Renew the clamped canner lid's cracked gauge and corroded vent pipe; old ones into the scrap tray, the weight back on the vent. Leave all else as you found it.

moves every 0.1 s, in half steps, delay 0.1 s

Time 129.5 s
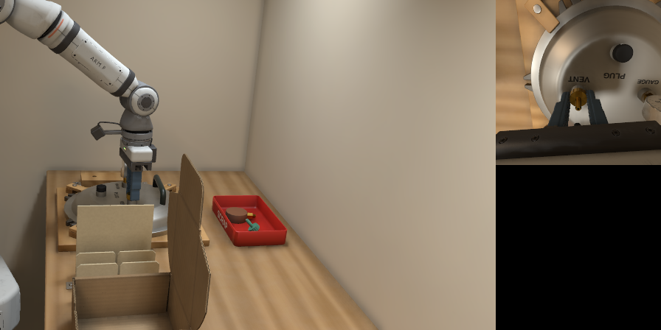C518 R445631571499600501477499597024e380524526

R499500502498614499500
R499500502498614499500
R499500502498612499500
R499500502498612499500
R499500502498614499500
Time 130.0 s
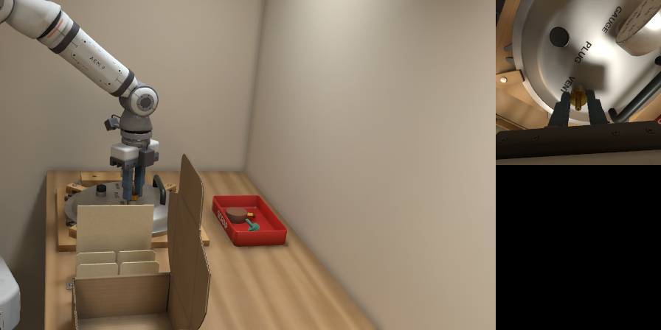C518 R445632571500600501571500570024e380524526

R499500502498614499500
R499500502498612499500
R499500502500612500500
R499500502501614498500
R499500502500614497500
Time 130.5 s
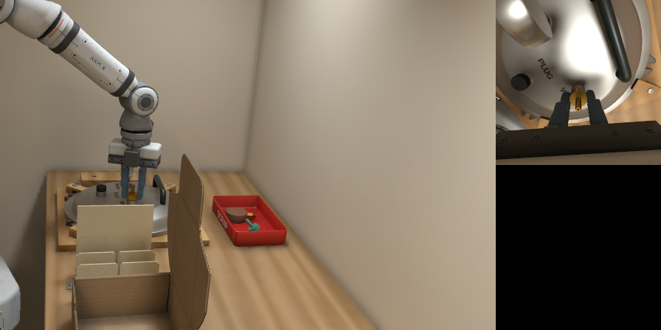C518 R445632570500600500597500475024e380524526

R500500503500606497500
R499500502498568499500
hold
hold
hold
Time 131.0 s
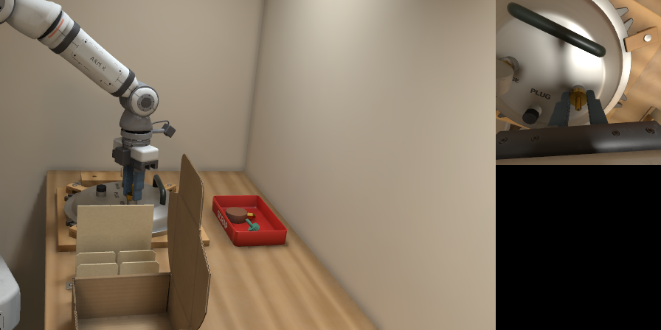C518 R445632571499600500573500431024e380524526

R500500503500500497510
hold
hold
R501500498500498500500
R500500497500474500500
R500500500499432502500
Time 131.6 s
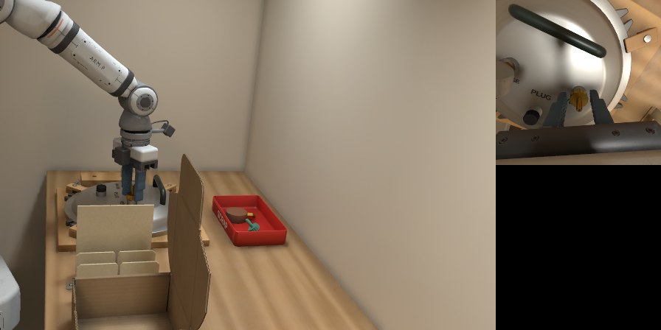C518 R445632571500600500574500433034e380524526

R500500500499400502500
R500500500500388503500
R500500500502388501500
R500500500502388501500
R500500500499386502500
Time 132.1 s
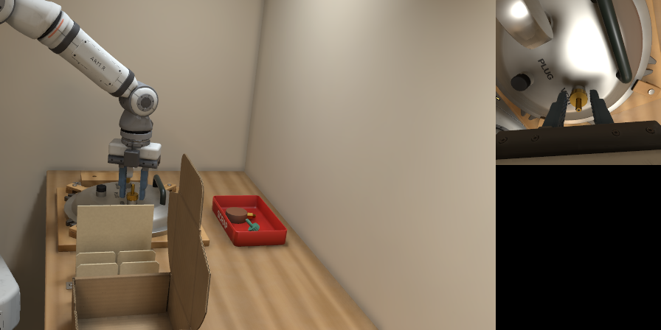C518 R445632571500600500599500517034e380524526

R500498500499386502500
R500498500500388503500
R500500500502388501500
R500500500502386501500
R500500500500386503500
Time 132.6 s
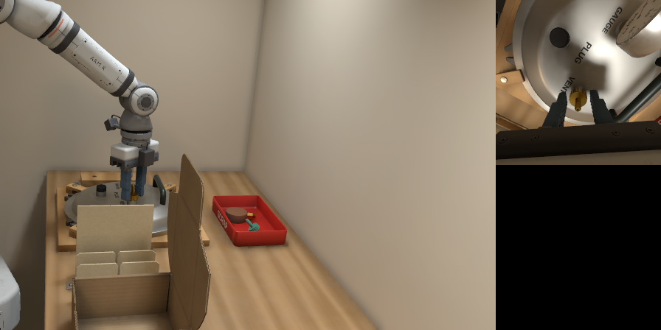C518 R445632571500600500537500593034e380524526

R500500500499388502500
R500500500500388500500
R498500499502388501500
R500500500500388503500
R500500500499386502500
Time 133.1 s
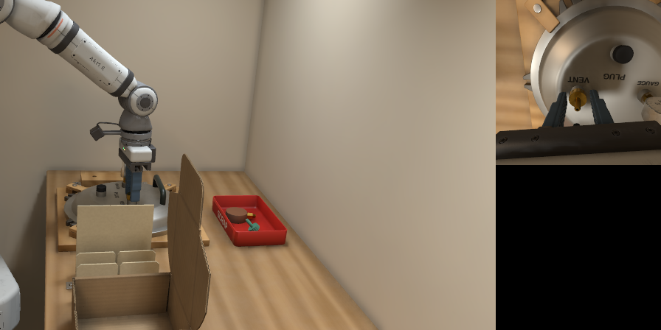C518 R445632571500600500440500580034e380524526

R500498500500386500500
R498498499502388501500
R500500500500388503500
R502500501499386502500
R500500500500386500500
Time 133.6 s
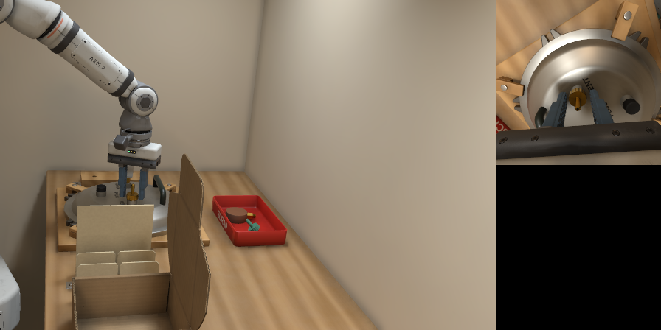C518 R445632571499600500400499490034e380524526

R498500499500412500500
R500500500500456500500
hold
hold
hold
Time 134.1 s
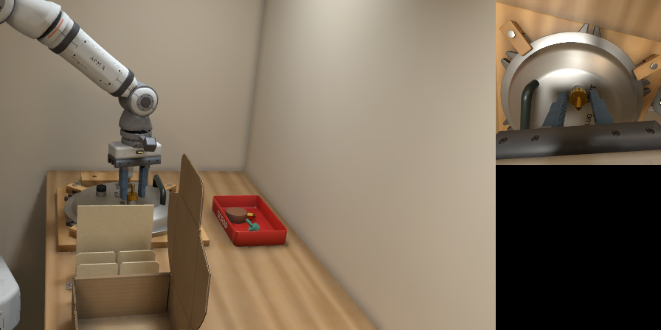C518 R445632571500600500418500443034e380524526

R500500500500500500466
hold
hold
hold
hold
hold
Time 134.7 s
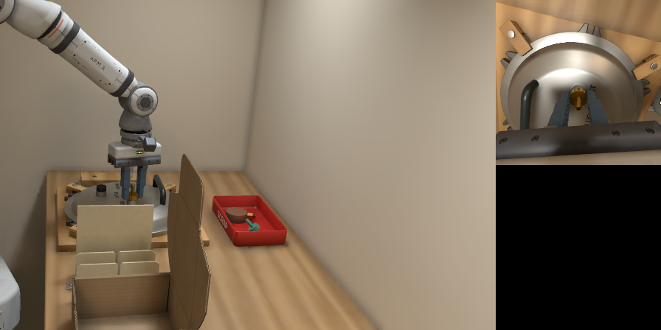C518 R445632571500600500418500443024e380524526

R500500500500524500500
R500500500500568500500
R500500500501600498500
R500500500500612497500
R500500500500612497500
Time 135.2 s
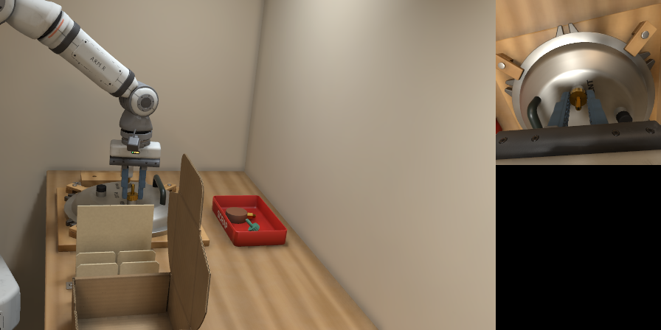C518 R445632571500600500400500502024e380524526

R498500499500612497500
R498500499500614497500
R498500499498614499500
R498500499498612499500
R498500499498612499500
